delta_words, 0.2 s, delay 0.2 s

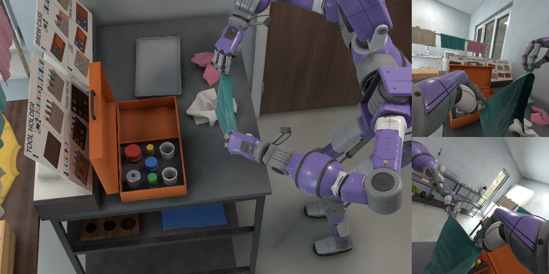R 43 1358 1237, -17 94 -30, -47 -34 -82, 0, tips 13 40 125, 22 49 125, 4 50 126, -12 47 122. L 69 1450 1053, -17 66 73, 96 29 -4, 0, tips 13 -43 124, 22 -49 125, 9 -52 128, -12 -47 122. Base. Camera 2507, -1 81 58, 100 2 0

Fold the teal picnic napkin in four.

R right 1 down 17 away 3 tipaway 2 tipright 1t505531485i497482491m501490495r500500500 L right 1 up 16 near 8 tipnear 8 ccw 1 tipright 1 open 1t505472487i498517492m496514493r500500500
